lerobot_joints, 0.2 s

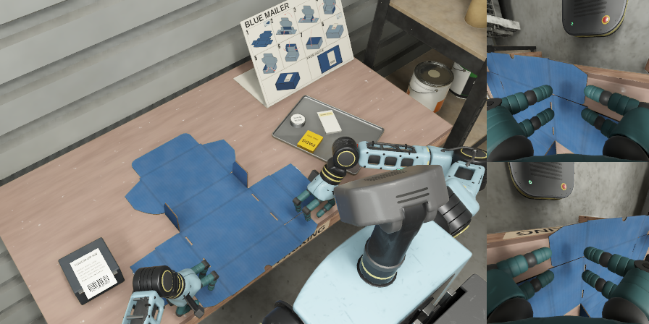R joints 20 68 -36 124 87 -70 -49, 366 -177 29, -1 50 -87, -1 87 50, 38, tips 19 -27 111, 19 27 111, -19 27 111, -19 -27 112. L joints 28 73 -46 125 90 -64 -49, 364 182 30, 1 -50 -87, -1 87 -50, 37, tips 19 27 111, 19 -26 111, -19 -26 111, -19 27 112. Torso joints 649. Base. Camera -116 428 1193, 50 -39 -78, -62 -79 0
{"right_j1.pos": 19.9, "right_j2.pos": 67.7, "right_j3.pos": -36.3, "right_j4.pos": 124.3, "right_j5.pos": 86.6, "right_j6.pos": -69.7, "right_j7.pos": -49.4, "right_grip.pos": 34, "right_thumb_x.pos": 18.6, "right_thumb_y.pos": -27.1, "right_thumb_z.pos": 111.4, "right_index_x.pos": 18.6, "right_index_y.pos": 27.1, "right_index_z.pos": 111.4, "right_middle_x.pos": -18.6, "right_middle_y.pos": 27.1, "right_middle_z.pos": 111.4, "right_ring_x.pos": -18.6, "right_ring_y.pos": -27.2, "right_ring_z.pos": 111.5, "left_j1.pos": 27.8, "left_j2.pos": 73.1, "left_j3.pos": -46.1, "left_j4.pos": 125.1, "left_j5.pos": 90.1, "left_j6.pos": -63.9, "left_j7.pos": -49.3, "left_grip.pos": 33, "left_thumb_x.pos": 18.6, "left_thumb_y.pos": 27.2, "left_thumb_z.pos": 111.4, "left_index_x.pos": 18.6, "left_index_y.pos": -26.4, "left_index_z.pos": 110.9, "left_middle_x.pos": -18.6, "left_middle_y.pos": -26.4, "left_middle_z.pos": 110.9, "left_ring_x.pos": -18.6, "left_ring_y.pos": 26.6, "left_ring_z.pos": 111.7, "t1.pos": 649.1, "forward.pos": 0.0, "left.pos": 0.0, "turn_left.pos": 0.0}

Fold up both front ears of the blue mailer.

{"right_j1.pos": 16.6, "right_j2.pos": 68.9, "right_j3.pos": -35.8, "right_j4.pos": 122.9, "right_j5.pos": 89.0, "right_j6.pos": -65.5, "right_j7.pos": -53.6, "right_grip.pos": 34, "right_thumb_x.pos": 18.6, "right_thumb_y.pos": -27.6, "right_thumb_z.pos": 111.3, "right_index_x.pos": 18.6, "right_index_y.pos": 27.3, "right_index_z.pos": 111.3, "right_middle_x.pos": -18.6, "right_middle_y.pos": 27.3, "right_middle_z.pos": 111.3, "right_ring_x.pos": -18.6, "right_ring_y.pos": -27.3, "right_ring_z.pos": 112.0, "left_j1.pos": 25.1, "left_j2.pos": 73.8, "left_j3.pos": -46.3, "left_j4.pos": 123.4, "left_j5.pos": 92.6, "left_j6.pos": -59.9, "left_j7.pos": -53.7, "left_grip.pos": 34, "left_thumb_x.pos": 18.6, "left_thumb_y.pos": 28.0, "left_thumb_z.pos": 111.1, "left_index_x.pos": 18.6, "left_index_y.pos": -26.6, "left_index_z.pos": 111.0, "left_middle_x.pos": -18.6, "left_middle_y.pos": -26.7, "left_middle_z.pos": 111.0, "left_ring_x.pos": -18.6, "left_ring_y.pos": 26.5, "left_ring_z.pos": 111.8, "t1.pos": 649.0, "forward.pos": 0.2, "left.pos": 0.0, "turn_left.pos": 0.0}
